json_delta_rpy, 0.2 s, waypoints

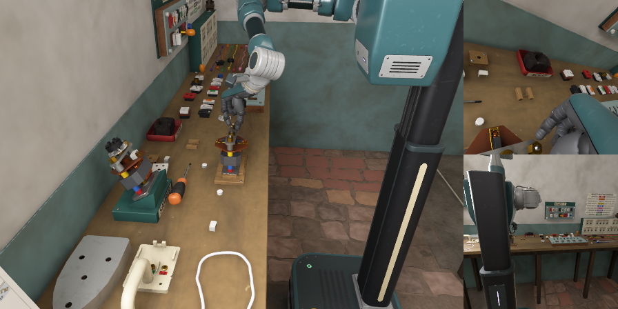R 432 7 935, 1 0 -100, 73 -69 1, 12, tips 15 28 124, 15 65 125, 7 44 73, -9 40 64, -22 40 58. Base. Camera 347 924 1375, 8 -86 -51, -100 -10 0

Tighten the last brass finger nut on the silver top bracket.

{"arm": {"position": {"x": -1.2, "y": 0.0, "z": -0.3}, "rotation": {"roll": -0.4, "pitch": 0.1, "yaw": 24.5}, "thumb": {"thumb_x": -0.5, "thumb_y": -0.3, "thumb_z": 0.0}, "index": {"index_x": -0.2, "index_y": -0.1, "index_z": 0.0}, "middle": {"middle_x": 0.0, "middle_y": 0.1, "middle_z": 1.0}, "ring": {"ring_x": 0.0, "ring_y": 0.0, "ring_z": 2.0}, "little": {"little_x": 0.2, "little_y": 0.1, "little_z": 0.0}}}
